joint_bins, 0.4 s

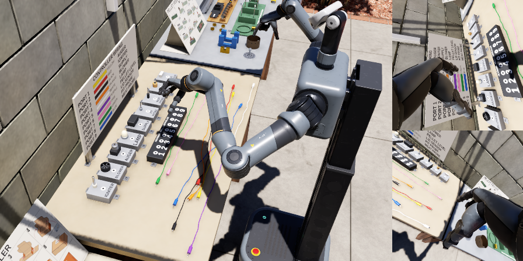R joints -23 48 56 131 74 -96 0, 345 -527 306, 0 0 -100, 100 0 0, 71, tips 17 -13 122, 29 105 124, 6 43 75, -13 40 67. L joints 43 55 -38 122 36 -72 -2, 620 150 301, 50 36 -79, -59 81 0, 96, tips 17 13 122, 29 -106 123, 6 -107 125, -13 -40 67. Torso joints 743. Base. Camera 111 1420 1361, 21 -72 -66, -95 -31 3

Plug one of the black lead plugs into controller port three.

123 117 103 145 105 143 144 131 128 139 129 127 112 124 128 128 128 128 128 128 129 127 128 128 128 127 129 206 128 117 129 127 139 129 128 140 128 128 128 128 128 128 128 128
